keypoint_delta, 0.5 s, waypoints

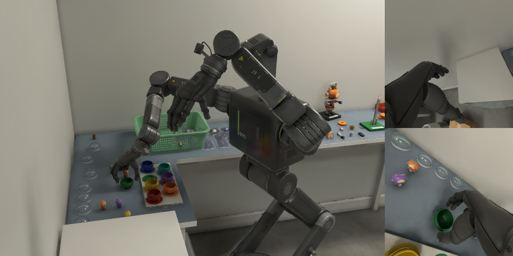R -275 908 1440, 0 100 0, -99 0 -12, 63, tips 15 8 125, 24 86 126, 6 85 126, -10 40 66, -22 39 59. L -6 436 990, 0 100 0, 84 0 54, 96, tips 15 12 123, 21 -106 124, 4 -106 125, -13 -107 122, -28 -104 102. Base. Camera 952, 0 42 91, 100 0 0

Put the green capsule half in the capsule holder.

R500513500485500498513499502t500507500i500492500m500491500r500500500l500500500 L500500500499500500499500500 B500500500
